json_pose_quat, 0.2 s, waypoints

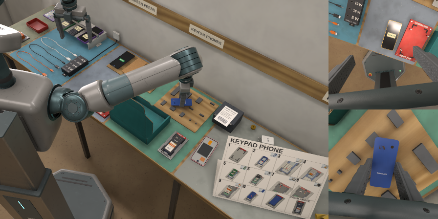R 491 -610 44, 1 0 -100, 98 19 1, 49. L 517 -67 348, 0 0 -100, 0 -100 0, 128. Base. Camera -593 -632 1279, 63 7 -77, 16 -99 5
{"right": {"position": [0.491, -0.610, 0.044], "rotation": [0.004, 0.638, 0.770, 0.004], "gripper": 0.049}, "left": {"position": [0.517, -0.067, 0.348], "rotation": [0.001, -1.000, 0.000, 0.001], "gripper": 0.128}, "base": [0.000, 0.000, 0.000]}

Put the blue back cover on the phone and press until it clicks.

{"right": {"position": [0.429, -0.629, 0.043], "rotation": [-0.002, 0.804, 0.595, -0.001], "gripper": 0.046}, "left": {"position": [0.518, -0.066, 0.348]}}
